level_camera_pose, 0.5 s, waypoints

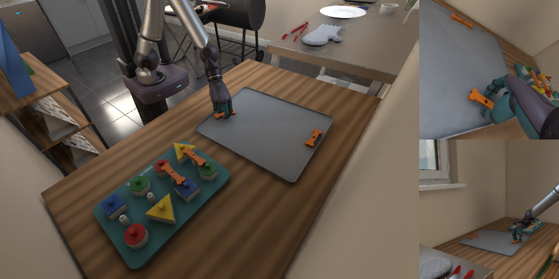R 25 542 675, 0 100 1, 32 1 -95, 28, tips 15 25 125, 24 68 125, 6 69 125, -10 41 66, -21 39 59. Base. Camera 564, -5 72 69, 100 7 0
R506635419500600501532501405028t500500500i500500500m500500500r500500500l500500500 B500500500

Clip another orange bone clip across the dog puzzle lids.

R507636419500600501533501405018t500505500i500495500m500495500
